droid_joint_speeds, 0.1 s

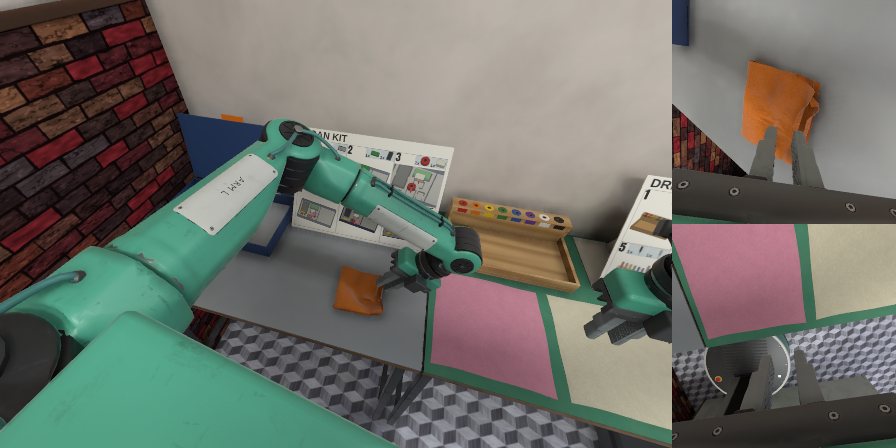R joints 89 63 -85 128 -89 93 -122, 450 -272 235, 0 0 -100, 12 -99 0, 22. L joints 86 6 -115 87 89 -101 94, 510 69 59, -12 59 -79, 17 -78 -61, 16. Torso joints 666. Base. Head 24 46. Camera 129 29 657, 63 28 -73, 40 -92 0

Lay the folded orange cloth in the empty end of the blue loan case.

[-0.01, 0.01, -0.01, 0.00, -0.01, -0.01, -0.01, 0.80, 0.17, 0.55, 0.12, 0.62, -0.11, 0.51, 0.03, 0.85, 0.005, 0.000, 0.000, 0.00, 0.00, 0.00]
